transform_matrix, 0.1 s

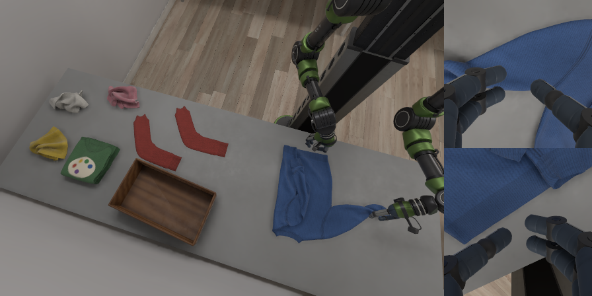R 292 -68 869, -3 -3 -100, -35 -94 4, 13, tips 0 -15 143, 12 15 145, -12 15 145. L 528 240 917, 23 -13 -97, 38 -90 21, 24, tips 0 21 146, 12 -20 147, -12 -20 147. Base. Camera 796 -367 1835, -32 -12 -94, -37 93 1
right matrix: 0.937 -0.347 -0.033 0.292 -0.348 -0.937 -0.030 -0.068 -0.021 0.040 -0.999 0.869; gripper: 0.013; thumb: 0.000 -0.015 0.143; index: 0.012 0.015 0.145; middle: -0.012 0.015 0.145
left matrix: 0.899 0.376 0.225 0.528 0.410 -0.903 -0.126 0.240 0.156 0.205 -0.966 0.917; gripper: 0.024; thumb: 0.000 0.021 0.146; index: 0.012 -0.020 0.147; middle: -0.012 -0.020 0.147
base: 0.000 0.000 0.000

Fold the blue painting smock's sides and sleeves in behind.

right matrix: 0.985 -0.171 0.001 0.289 -0.171 -0.985 -0.003 -0.046 0.002 0.003 -1.000 0.876; gripper: 0.022; thumb: 0.000 -0.020 0.146; index: 0.012 0.019 0.146; middle: -0.012 0.019 0.147
left matrix: 0.904 0.383 0.190 0.552 0.404 -0.911 -0.087 0.221 0.140 0.155 -0.978 0.912; index: 0.012 -0.019 0.147; middle: -0.012 -0.021 0.147
